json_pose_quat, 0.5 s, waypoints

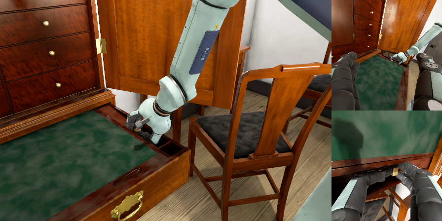R 715 -144 777, 58 0 -82, 82 0 58, 9, tips 0 2 167, 15 33 181, -15 34 180. L 672 330 1051, 38 -92 -7, -88 -38 30, 152, tips 0 92 177, 15 -91 178, -15 -91 178. Camera 114 333 1305, 62 -61 -49, -70 -71 1
{"right": {"position": [0.715, -0.144, 0.777], "rotation": [0.214, 0.673, 0.675, 0.216], "gripper": 0.009, "thumb": [0.000, 0.002, 0.167], "index": [0.015, 0.033, 0.181], "middle": [-0.015, 0.034, 0.180]}, "left": {"position": [0.672, 0.330, 1.051], "rotation": [0.462, 0.662, -0.312, 0.501], "gripper": 0.152, "thumb": [0.000, 0.092, 0.177], "index": [0.015, -0.091, 0.178], "middle": [-0.015, -0.091, 0.178]}}

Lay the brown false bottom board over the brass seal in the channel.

{"right": {"position": [0.716, -0.144, 0.766], "rotation": [0.180, 0.680, 0.687, 0.183], "gripper": 0.000, "thumb": [0.000, 0.004, 0.166], "index": [0.015, 0.030, 0.181], "middle": [-0.015, 0.031, 0.180]}}
